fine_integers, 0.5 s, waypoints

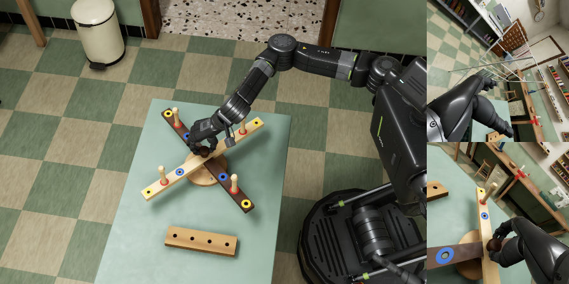R 631 -160 115, -1 0 -100, 99 -15 -1, 26, tips 16 24 125, 24 66 126, 6 66 125, -10 43 56, -22 42 51. L 329 420 377, 88 -46 -6, -42 -84 34, 96, tips 15 12 123, 21 -106 124, 4 -106 125, -13 -107 122, -28 -104 102. Base. Camera 686 693 1464, -6 -54 -84, -99 16 -4
63062,-15969,11530,-23723,-20495,92,2645,1561,2442,12475,2422,6594,12560,612,6579,12491,-1004,4327,5605,-2181,4181,5090,32881,42019,37743,19467,-1355,16891,9600,1502,1195,12310,2111,-10564,12424,400,-10618,12530,-1257,-10691,12154,-2816,-10436,10223,0,0,0

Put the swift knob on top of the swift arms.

62977,-15846,11442,-26660,-16699,-32,1161,1791,4268,12036,2264,5541,12264,602,5925,12268,-1031,4277,5559,-2136,4163,5132,32908,41996,37742,19470,-1362,16896,9600,1501,1195,12310,2111,-10563,12425,400,-10616,12531,-1257,-10691,12154,-2816,-10435,10224,1,5,3
